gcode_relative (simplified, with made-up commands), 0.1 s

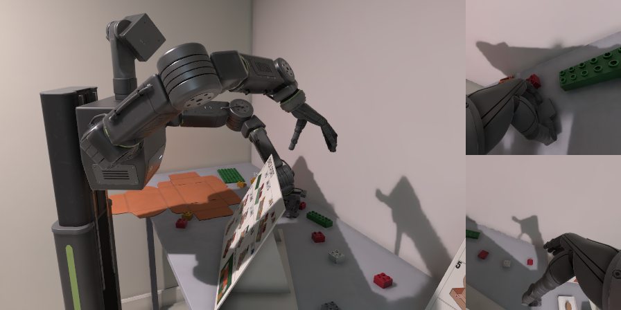R 559 -111 343, 0 0 -100, 100 0 0, 81, tips 13 -10 103, 18 89 104, 3 90 105, -11 90 102, -24 88 86. L 567 208 -1, 0 0 -100, -46 -89 0, 24, tips 13 -14 90, 13 -65 92, 6 -37 62, -8 -34 56, -17 -33 50. Base. Camera 389 -998 570, -3 96 -27, 100 3 0

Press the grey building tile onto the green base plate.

T1 G91 G1 X-0.4 Y-0.1 Z0.2
T2 G91 G1 X-0.4 Y0.0 Z0.3 A0.0 B0.0 C0.0 S19.5
T2 M100 (index) -0.2 2.0 0.0
